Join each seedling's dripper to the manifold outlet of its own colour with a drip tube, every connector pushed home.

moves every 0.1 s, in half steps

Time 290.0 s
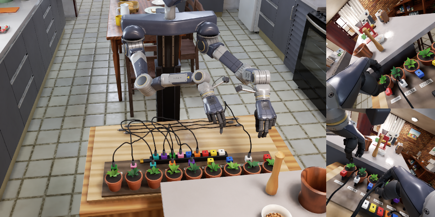C535 R564730546528593476509473404000t516537625i523549624m507554626r490542560l479540555e476714613 L602725530497599485494515599032t515476624i523428625m507430625r490461564l478461558e606712634

R508552510508502503500 L525458505491506513500t500501500i501503501m500499500r500500502l500500502
R503554507507502500500 L537480510485508521500
R499550504505502496500 L543496515482508526500t500499500i500502500m500501500r500499501
R498544503505502496500 L546504514480508530500t500496500m499502500l501500500
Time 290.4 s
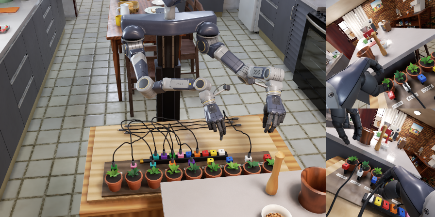C535 R565742547529594480507478403000t516537625i523549624m507554626r490542560l479540555e478718615 L610721531480595475497525597030t515476624i524430625m507430625r490460565l478461559e609713637

R496536502 L543502512478510529500t500499500i500502500
R496532502504500498500 L541502511479510527500t500497500m500502500
R497528501e499506502 L541504514481508528500t499500500
R497522501e500502500 L540504513481508528500t500496500i500501500
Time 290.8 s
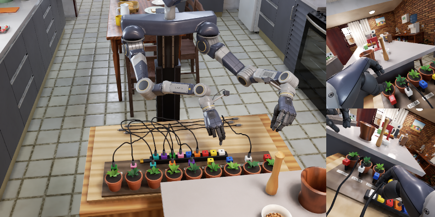C535 R565749547530594483506480402000t516537625i523549624m507554626r490542560l479540555e477721616 L619722533458583463496539592026t515473624i524432625m506432625r490460566l479461559e611718641

R496516502501502498500 L538504511483508525500t500501500i499500500
R496512502 L526502508488506518500t500501500i500501500
R496508502 L513500506490504510500
L502498504494502505500
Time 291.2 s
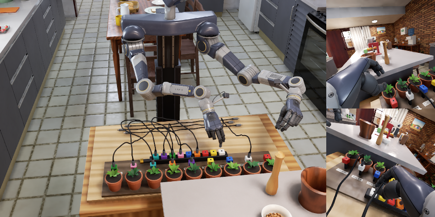C535 R565751547530594483505480402000t516537625i523549624m507554626r490542560l479540555e477722616 L624723533447574458495547588025t515473624i524433625m506433625r490460566l479461559e611717640

hold
hold
L497498505
hold
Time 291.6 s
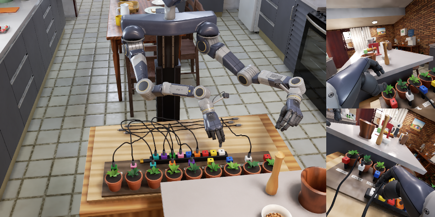C535 R565751547530594483505480402000t516537625i523549624m507554626r490542560l479540555e477722616 L624722534447573458495547588025t515474624i524433625m506433625r490460566l479461559e611717640

hold
hold
R501498498
R503500495
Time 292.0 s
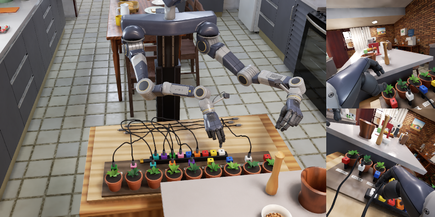C535 R565751546530594483505481402000t516537625i523549624m507554626r490542560l479540555e477722616 L624723534447573458495547588025t515474624i524433625m506433625r490460566l479461559e611717641

R505502493
R506504495
R504504498
R500504500
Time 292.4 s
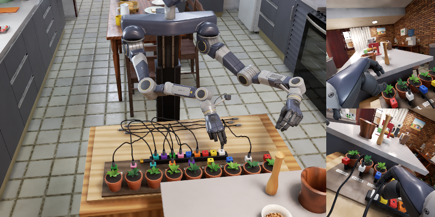C535 R567752545530594483505481402000t516537625i523549624m507554626r490542560l479540555e480721616 L624723534447573458495547588025t515474624i524433625m506433625r490460566l479461559e611717641

R496504502
R496504502
R496506502
R498506503
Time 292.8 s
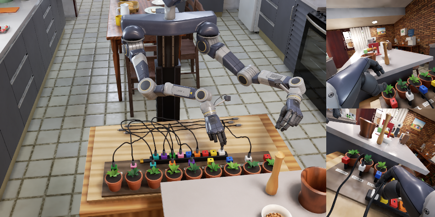C535 R567754545530594483505480402000t516537625i523549624m507554626r490542560l479540555e479722617 L624723534447573458495547588025t515474624i524433625m506433625r490460566l479461559e611718641

R498506503
R498508503
R496508502
R496508502501500503500
